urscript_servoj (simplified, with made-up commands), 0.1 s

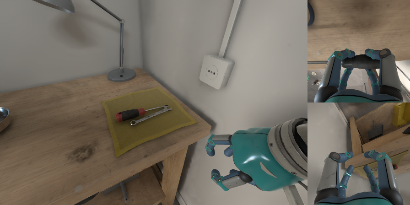R joints -5 -4 -29 129 -3 -102 -32, 322 -100 70, 35 22 -91, 48 79 38, 39, tips 0 -26 123, 26 0 123, 0 26 123, -26 0 123. L joints 50 119 -108 139 -118 33 29, 154 473 90, 6 -6 -100, 98 -18 7, 38, tips 0 28 122, 21 0 122, 0 -23 122, -28 0 122. Torso joints 588. Base. Camera 162 15 319, 80 14 -59, 17 -99 0
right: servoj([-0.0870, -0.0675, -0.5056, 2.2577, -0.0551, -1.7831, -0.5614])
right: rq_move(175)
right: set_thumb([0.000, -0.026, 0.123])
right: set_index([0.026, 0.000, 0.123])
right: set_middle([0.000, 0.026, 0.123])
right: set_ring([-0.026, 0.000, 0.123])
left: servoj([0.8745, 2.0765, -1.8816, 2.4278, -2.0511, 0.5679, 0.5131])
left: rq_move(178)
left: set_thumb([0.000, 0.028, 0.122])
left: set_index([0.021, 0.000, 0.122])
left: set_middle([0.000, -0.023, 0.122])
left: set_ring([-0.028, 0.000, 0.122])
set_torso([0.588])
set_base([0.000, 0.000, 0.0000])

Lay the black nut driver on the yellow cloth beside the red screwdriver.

right: set_thumb([0.000, -0.027, 0.123])
right: set_index([0.027, 0.000, 0.123])
right: set_middle([0.000, 0.027, 0.123])
right: set_ring([-0.027, 0.000, 0.123])
left: servoj([0.9453, 1.9243, -1.7956, 2.4335, -2.0513, 0.7091, 0.6938])
left: rq_move(208)
left: set_thumb([0.000, 0.015, 0.117])
left: set_index([0.000, 0.000, 0.112])
left: set_middle([0.000, -0.003, 0.112])
left: set_ring([-0.007, 0.000, 0.113])
set_base([0.000, 0.000, 0.0001])
